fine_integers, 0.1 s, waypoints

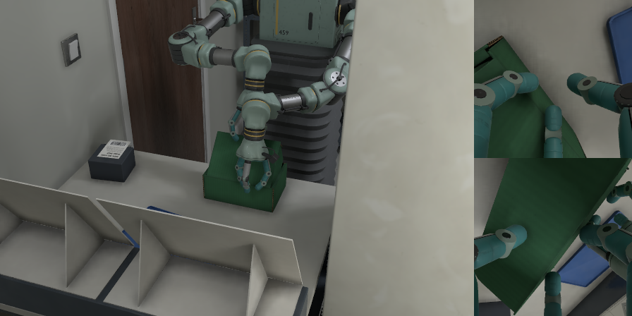R 539 -22 188, 33 1 -94, 94 1 33, 58, tips 0 -37 147, 32 18 146, -32 18 147. L 664 26 100, 23 0 -97, 97 1 23, 33, tips 0 24 146, 21 -12 147, -21 -12 146. Base. Camera 1935 469 1051, -79 -30 -54, -35 94 -1
53895,-2223,18792,20325,20491,3521,5762,0,-3663,14684,3199,1843,14632,-3202,1832,14683,66353,2645,10040,20892,21127,2437,3251,0,2399,14638,2100,-1233,14687,-2136,-1184,14624,0,0,0

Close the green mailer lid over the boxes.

53751,-2186,18347,18990,19332,5438,5710,0,-3562,14669,3205,1846,14626,-3208,1834,14677,66370,2634,10026,20872,21147,2357,3252,0,2342,14637,2118,-1260,14672,-2190,-1244,14631,0,0,0
